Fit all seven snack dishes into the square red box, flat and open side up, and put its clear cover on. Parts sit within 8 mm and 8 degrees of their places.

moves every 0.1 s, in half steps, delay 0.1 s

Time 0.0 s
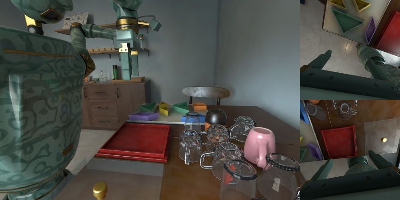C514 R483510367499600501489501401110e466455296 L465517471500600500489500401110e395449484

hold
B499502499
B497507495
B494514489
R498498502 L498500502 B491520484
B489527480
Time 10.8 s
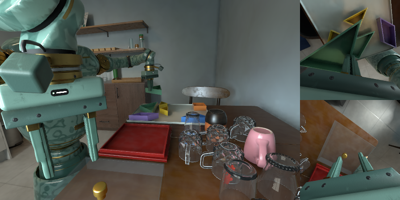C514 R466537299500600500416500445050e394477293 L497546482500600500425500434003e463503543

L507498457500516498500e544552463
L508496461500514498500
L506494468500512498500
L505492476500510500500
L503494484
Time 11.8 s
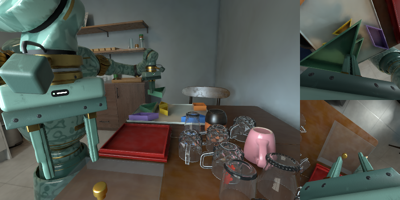C514 R466537299500600500416500445050e394477293 L500546471500600500417500445003e474514533

L492496438500502498500e542494457
L489498422e551492445
L489500411e558494426
L488500401500500500500e559498414
L486500397e555492409
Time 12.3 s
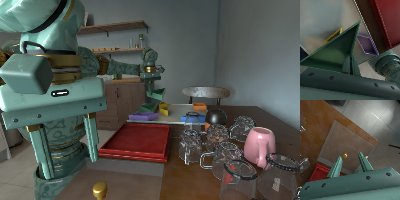C514 R466537299500600500416500445050e394477293 L498546452500600501416500445003e488512517

L484500397e547492407
L486502399
L488504399
L486506397
L486508397e516512397
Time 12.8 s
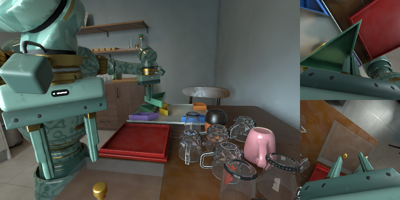C514 R466537299500600500416500445050e394477293 L495547424499600501416500445003e498511490

L486510399500502498500e508514399
L486510399e500514400
L486512399
L486516401498500500500
L486520405
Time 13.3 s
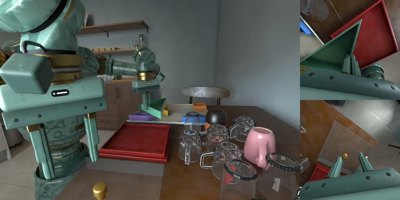C514 R466537299500600500416500445050e394477293 L491551395500600502416501446003e498514463

L487522411e473526415
L490524426
L493526444
L496522464
L495518480
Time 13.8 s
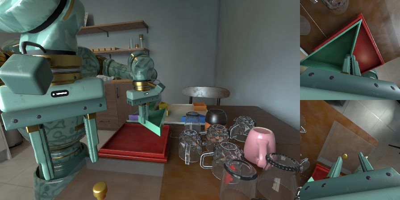C514 R466537299500600500416500445050e394477293 L490557377500600501416500446003e492519446

L498510492
L498506498
hold
hold
L500498502
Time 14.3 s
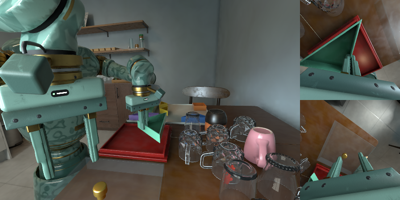C514 R466537299500600500416500445050e394477293 L489560376499600501416500446003e491521446

hold
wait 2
L500504504
L502514506
L502520506
L502522504
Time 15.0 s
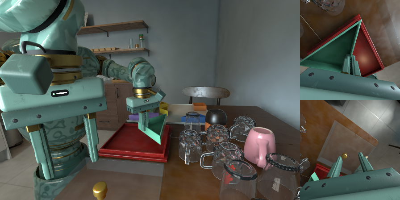C514 R466537299500600500416500445050e394477293 L490563377499600501416500446003e491523447

L502522500
L506520500
L504518500
L502516500
L498516500e490520499
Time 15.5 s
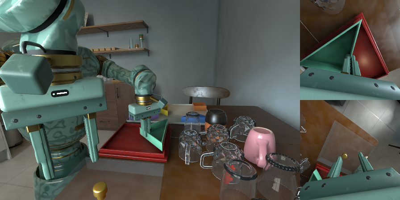C514 R466537299500600500416500445050e394477293 L491569376499600501416500446003e489527447

L498514500e490518501
L500510502
L500506502500500500515
hold
hold
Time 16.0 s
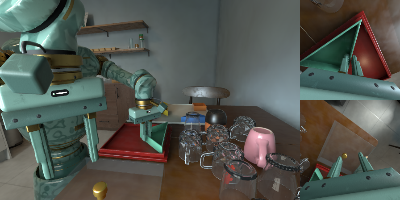C514 R466537299500600500416500445050e394477293 L491572376499600500416499446018e488530447

hold
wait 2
L498480500
L500460504
L509442515500502500500
L522436529500506500500
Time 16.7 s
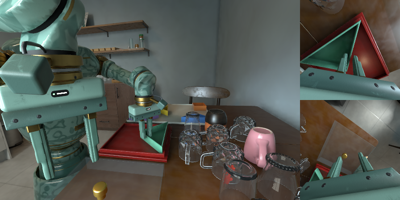C514 R466537299500600500416500445050e394477293 L491566377500600500416500446018e490525448

L541452552500512500500
L556474573500514502500e524494565
L563488584500516502500e518508573
L565496584500518500500e512510573
L565500584500518500500e508510572
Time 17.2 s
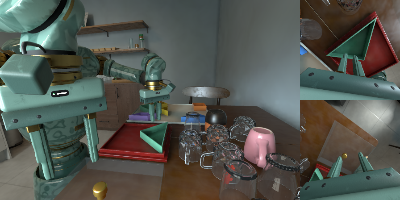C514 R466537299500600500416500445050e394477293 L504557394499600500410499457018e496523465

L565500586502516500500
L563500586502516500500e506496570
L563498584500518500500e502494566
L565498584500518500500e497500558
L565500584500516500500e495506550
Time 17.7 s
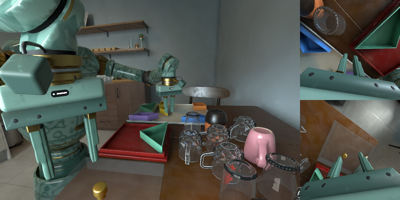C514 R466537299500600500416500445050e394477293 L521557417499600499404499472018e496523483

L563502584502516500500e493508545
L563500584502518500500e495498542
L563498584500518500500e496492540
L563498584500516498500
L565500584500516498500
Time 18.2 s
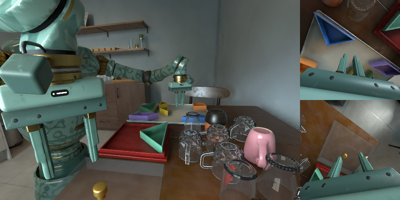C514 R466537299500600500416500445050e394477293 L539558439499600500401499488018e495523494

L563500584500518500500
L563500582500518500500
L563500582500516500500
L561502581502516498500
L557506575502516498500
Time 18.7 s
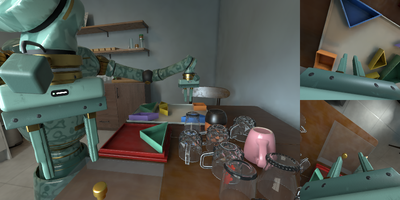C514 R466537299500600500416500445050e394477293 L557558464499600499400499505018e495521495

L548512563500514498500
L537516550500510498500
L526518533502508498500
L515518517
L506512506
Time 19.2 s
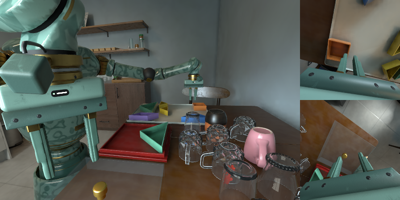C514 R466537299500600500416500445050e394477293 L566562476499600499401499513018e497518491

hold
L500498500
hold
L500500500
L500510498
L502520498498500498500
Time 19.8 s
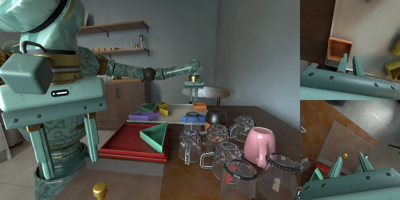C514 R466537299500600500416500445050e394477293 L567564476500600500401500513018e497518491

L502530498
L500536498
L498532498
L500522500
L500512500
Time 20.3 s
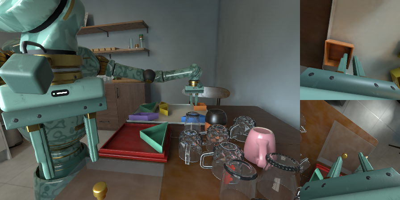C514 R466537299500600500416500445050e394477293 L567572476500600499401500513018e496521490

L498506500
hold
hold
L500498500
L500498500500502500482
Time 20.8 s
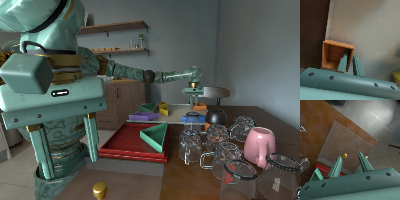C514 R466537299500600500416500445050e394477293 L567573476500600499401501513018e496522490

hold
hold
hold
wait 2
L498480500
L498458500
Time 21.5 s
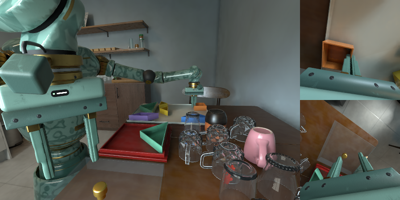C514 R466537299500600500416500445050e394477293 L567572476500600499401500514003e496521490

L496434496500498498500
L487422491500496498500
L462430472500492500500
L437450452500488500500
L422474439500486500500
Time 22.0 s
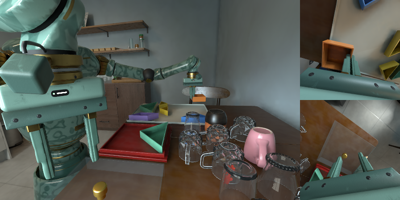C514 R466537299500600500416500445050e394477293 L558555468502600500400502507003e495521496

L416490435500486502500
L414500431498486504500
L416502429498484504500
L417500427498484502500
L417498427498484502500
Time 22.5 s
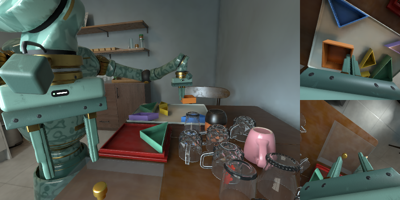C514 R466537299500600500416500445050e394477293 L538555451501600500400501495003e492522503

L417498425498484502500e505496486
L421498425500486502500
L421500423500486500500
L423498420498484500500
L425498418498484502500
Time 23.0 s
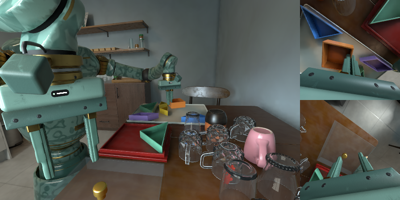C514 R466537299500600500416500445050e394477293 L518555431500600500402500481003e495520497

L425498416500484502500e514494439
L427498418500486500500e512496433
L431498418498486500500e510494431
L431498416498484500500e508490425
L431498416500484500500e503490420
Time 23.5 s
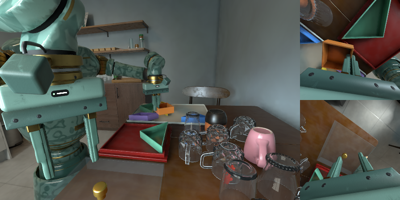C514 R466537299500600500416500445050e394477293 L499555409499600500406499467003e498517479

L433498416500486500500
L435498414498486500500
L439498414498486500500
L441498411498484500500e481492409
L443500415498484500500e475498413
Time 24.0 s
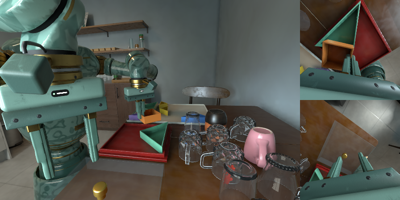C514 R466537299500600500416500445050e394477293 L483555386499600500411499454003e496514455

L445504419500486500500e469500416
L456510431500490500500
L465516444498492500500
L478518463498494500500
L489516481
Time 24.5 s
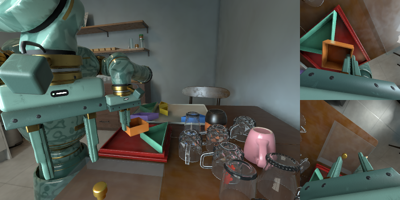C514 R466537299500600500416500445050e394477293 L472558369499600500416499446003e489515438

L496510492
L498504498
L500502502
L500500502
hold
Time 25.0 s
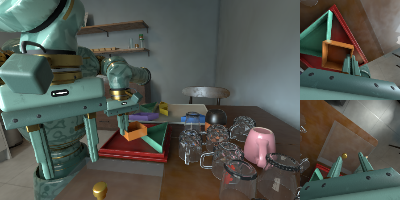C514 R466537299500600500416500445050e394477293 L472560368498600500416499446003e488516437

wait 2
L500506502
L502514502
L500520502498498500500
L500522502
L502522504
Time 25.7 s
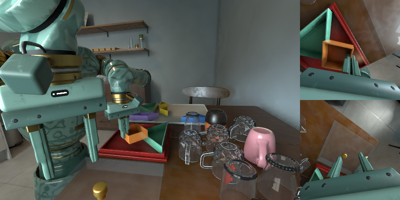C514 R466537299500600500416500445050e394477293 L472564368498600499416498445003e488519438

L506522506
L504520504
L500518502
L498516502
L500514502e494516500
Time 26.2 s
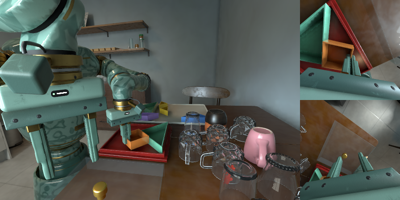C514 R466537299500600500416500445050e394477293 L473570368498600499416498445003e487523439

L500510500
L498506500500500500515
hold
hold
hold
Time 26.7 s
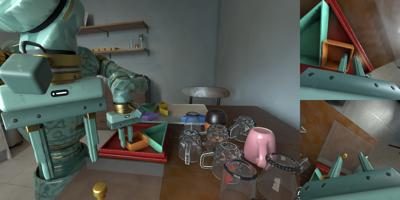C514 R466537299500600500416500445050e394477293 L473572368498600499416498445018e486525439

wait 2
L500480500
L500460502
L505440516
L512436533
L524450561e535468552
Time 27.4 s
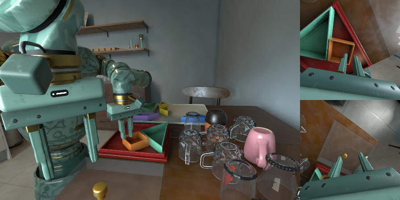C514 R466537299500600500416500445050e394477293 L474561372499600499416498445018e490517442

L533470584e537486578
L540488598502502500500e534496594
L540496600e528500599
L540500600e520504601
L540502602e514504603
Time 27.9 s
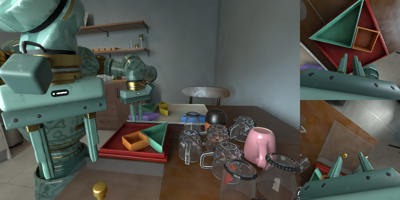C514 R466537299500600500416500445050e394477293 L485557398499600499416499446018e498516466

L540502602e506502604
L540500602e498502604
L540500600e490500603
L538500602e484500601
L540500602e478500599
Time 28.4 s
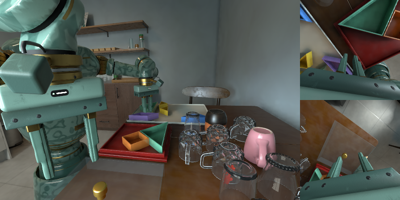C514 R466537299500600500416501445050e394477293 L494557422499600499416499446018e496517494

L540500600e472498596
L540502600e465496592
L538500602e459494589
L540500602502502500500
L540500600
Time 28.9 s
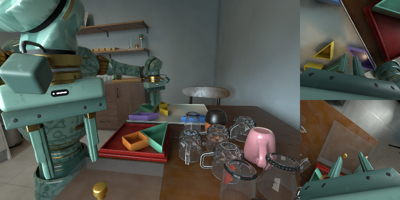C514 R466537299500600500416501445050e394477293 L505558449499600499415499447018e486515518

L538500598
L538500600
L538500600
L540500600
L538502594
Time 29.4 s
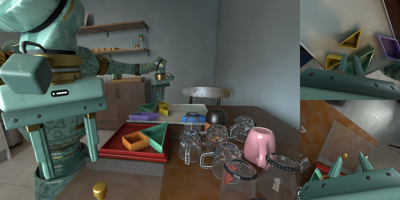C514 R466537299500600500416500445050e394477293 L515558476499600499415499447018e474510534

L533506588
L529510576
L524516561
L514520541
L507520524
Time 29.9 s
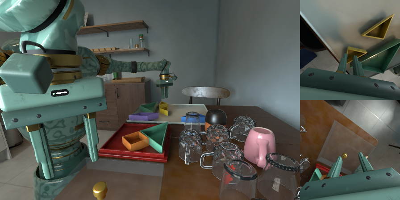C514 R466537299500600500416500445050e394477293 L522562494499600499415499447018e467506540

L503510510
hold
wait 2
L500500500
L498506500
L498516500
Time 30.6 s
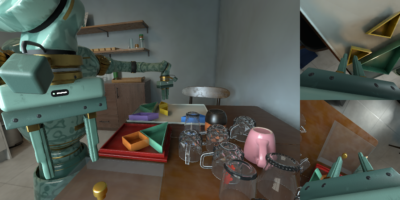C514 R466537299500600500416500445050e394477293 L523564495500600500415500447018e466506540

L498526502
L498534502
L498534500
L498528500
L498518500
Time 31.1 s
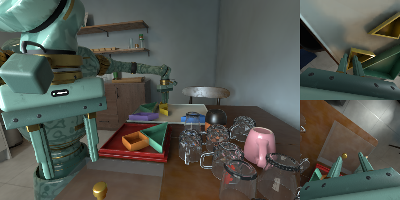C514 R466537299500600500416500445050e394477293 L522571495499600500415499447018e466508540

L500510500
L500504500
hold
hold
L498498500500500498482
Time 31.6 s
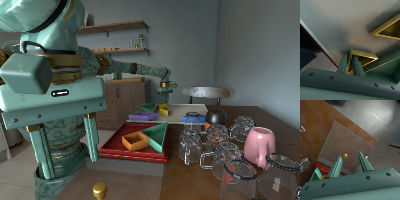C514 R466537299500600500416500445050e394477293 L522573495500600500415499447018e467508540

hold
hold
hold
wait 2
L500480502
L498458500
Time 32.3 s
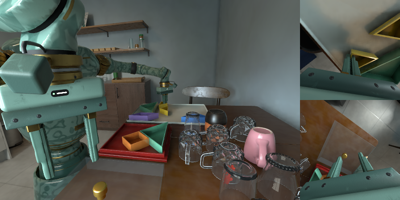C514 R466537299500600500416500445050e394477293 L522572495500600500415500447002e466508540

L496434494
L491422483
L481432455
L468454426500500502500
L460476406
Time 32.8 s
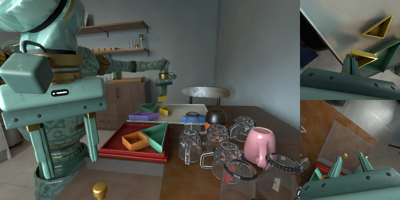C514 R466537299500600500416500445050e394477293 L519557489501600500415500447002e469507539

L456492400
L456498400
L456498402
L456498400
L456500400
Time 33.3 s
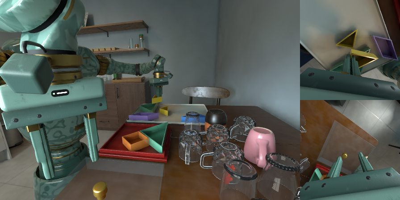C514 R466537299500600500416500445050e394477293 L508555463500600500415500447002e481513526

L456498400
L456498402
L456498402500498500500
L456498402
L456498402e532506404
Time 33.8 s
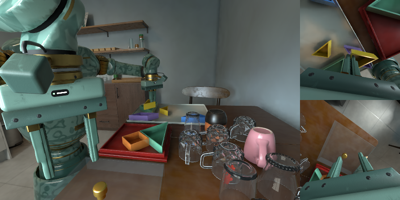C514 R466537299500600500416500445050e394477293 L497555436500600501416500446002e494514504

L456498400e526506400
L454500401e520502397
L456498402e514498397
L456502406e506500401
L459504410e496504406
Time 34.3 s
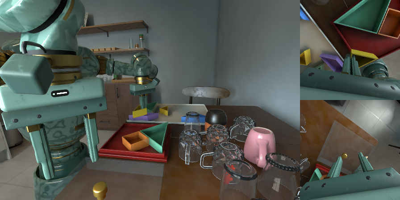C514 R466537299500600500416500445050e394477293 L486555410499600501416500446002e499514476

L465510424
L474516441
L482520461
L491518479
L496512492
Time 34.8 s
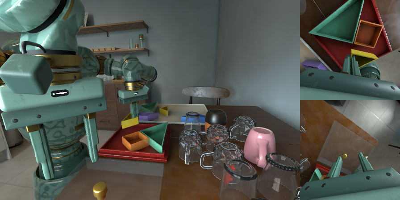C514 R466537299500600500416500445050e394477293 L479559393499600501416500446002e497517461

hold
hold
L500500502
hold
L500500500
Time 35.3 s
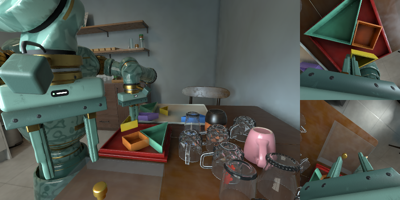C514 R466537299500600500416500445050e394477293 L479560393499600501416500446002e497518461

hold
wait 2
L500504500500500502500
L500512500
L498520500
L498524500
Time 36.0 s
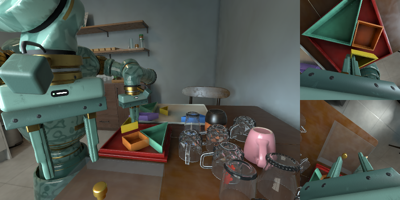C514 R466537299500600500416500445050e394477293 L479563393498600501416499446002e496520461

L502524498
L504522496e492526498
L502518496
L500518498
L500516500
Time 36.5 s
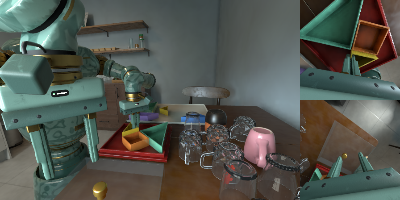C514 R466537299500600500416500445050e394477293 L479569392498600501416499446002e494526461

L498516502
L498510500
L498506500500500500515
hold
hold
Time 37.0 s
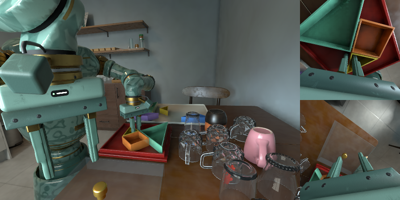C514 R466537299500600500416500445050e394477293 L479572392498600501416499446017e494528461

hold
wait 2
L500480500
L500460504
L503442516500504500500
L508436532500508500500e518458527
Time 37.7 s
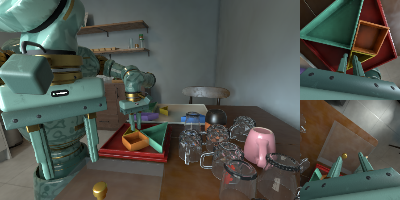C514 R466537299500600500416500445050e394477293 L480563394498600500415499448017e496522462

L518450559500516500500e517472555
L525472585500522500500e513490583
L530488600500526500500e504502602
L528496603500528500500e494508607
L528500603500528500500e486510605
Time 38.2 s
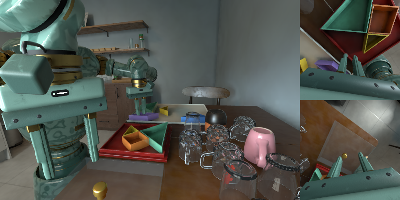C514 R466537299500600500416501445050e394477293 L486557417499600499406499467017e498519484

L530502602502528500500e478510605
L530502604502528500500e472504604
L528500603502526500500e464504602
L528500603500526500500e456502599
L530500604500528500500e450498597
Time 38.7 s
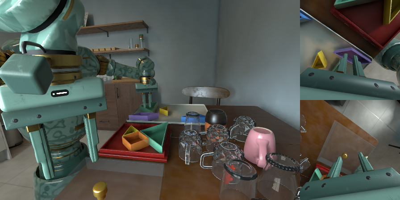C514 R466537299500600500416501445050e394477293 L493557441499600499401499489017e489521511

L530502604502528500500
L528502603502526500500
L528504601502526500500
L526506593502524500500
L521512579500520500500
